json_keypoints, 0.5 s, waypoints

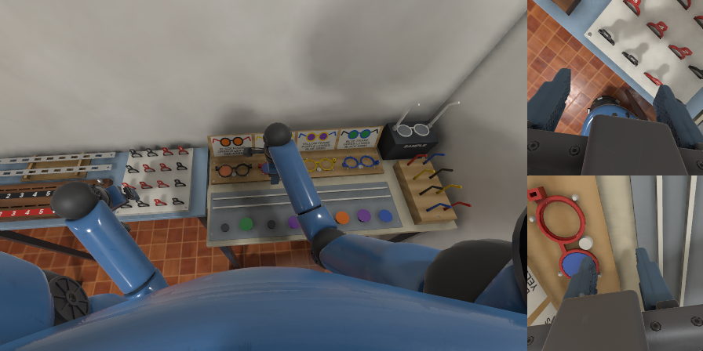R 494 -67 54, 0 0 -100, -100 -1 0, 45. L 368 399 156, 32 20 -93, 53 -85 0, 94. Base. Camera 93 -4 801, 47 -3 -88, -6 -100 0
{"right": {"points": [493.8, -66.9, 173.6, 526.8, -66.5, 53.7, 461.5, -67.0, 53.5]}, "left": {"points": [329.7, 375.2, 266.9, 398.4, 350.9, 155.9, 338.1, 447.6, 155.8]}, "base": [0.0, 0.0, 0.000]}

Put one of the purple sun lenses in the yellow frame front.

{"right": {"points": [338.1, -122.2, 168.5, 376.2, -121.8, 48.4, 299.5, -122.4, 48.6]}, "left": {"points": [330.7, 375.0, 266.3, 399.4, 350.8, 155.2, 339.1, 447.5, 155.3]}}
